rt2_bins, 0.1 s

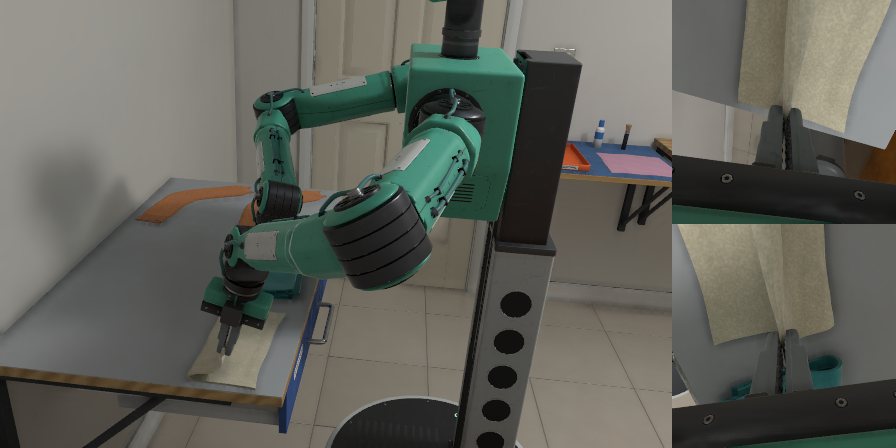R 430 170 868, 25 1 -97, 97 1 25, 4. L 430 381 869, 25 0 -97, -97 0 -25, 4. Base. Camera 155 1264 1523, 9 -91 -41, -99 -12 4

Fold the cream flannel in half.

0 127 128 129 127 127 128 255 127 128 129 128 128 128 255 128 128 128
